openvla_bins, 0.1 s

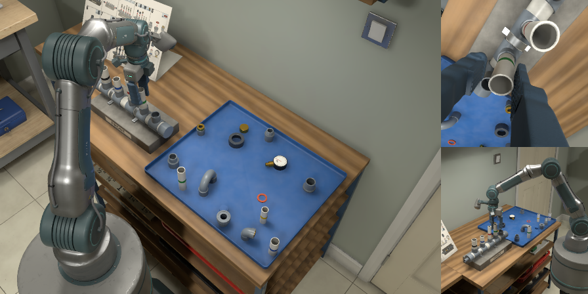R -262 -184 1474, -1 63 77, 35 -72 60, 37. Base. Camera 1209, 1 -63 -78

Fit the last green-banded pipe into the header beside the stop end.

128 122 121 128 128 128 105 128 128 128
